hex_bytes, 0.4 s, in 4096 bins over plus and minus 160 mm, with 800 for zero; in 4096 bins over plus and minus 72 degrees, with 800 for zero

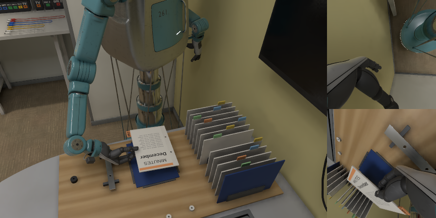R -93 747 612, 95 -16 26, 15 99 5, 0, tips 15 39 124, 21 53 125, 5 54 125. L 152 704 1314, -53 59 61, -65 -74 15, 96, tips 15 12 123, 21 -106 124, 4 -106 125. Base. Camera 1592, 1 66 75, 100 -2 0

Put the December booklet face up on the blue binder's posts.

80283A7F88037A580DFFF800800800800800800800800800800800800800800800000800800800800800800800800800800800800
